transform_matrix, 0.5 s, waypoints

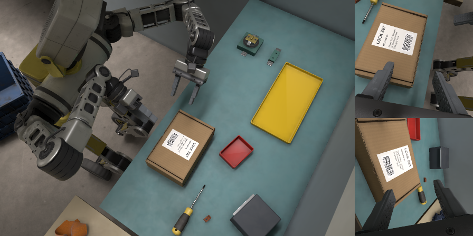R 360 -28 218, 79 -5 -61, 61 -4 79, 60. L 416 105 199, -2 -67 -74, -100 3 0, 60. Base. Camera 649 -316 1099, -21 35 -91, 89 46 -3
right matrix: 0.065 0.613 0.787 0.360 0.998 -0.041 -0.050 -0.028 0.002 0.789 -0.614 0.218; gripper: 0.060
left matrix: -0.020 -1.000 -0.017 0.416 -0.741 0.027 -0.671 0.105 0.671 -0.001 -0.741 0.199; gripper: 0.060
base: 0.000 0.000 0.000

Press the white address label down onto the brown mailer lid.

done
